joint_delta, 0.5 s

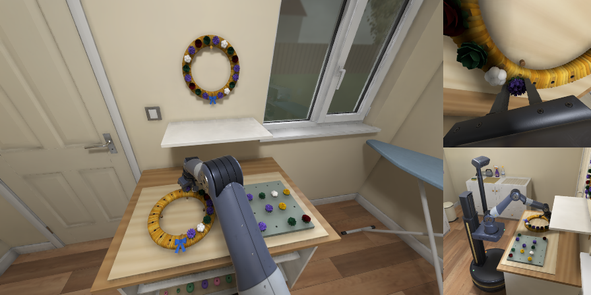R joints -18 55 58 9 48 -23, 676 223 62, 29 21 -93, -59 81 0, 34. Torso joints 420. Base. Head -10 30. Camera 29 138 691, 85 -15 -50, -17 -98 0

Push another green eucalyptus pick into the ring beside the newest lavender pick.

R499501490498518504512 B500500500
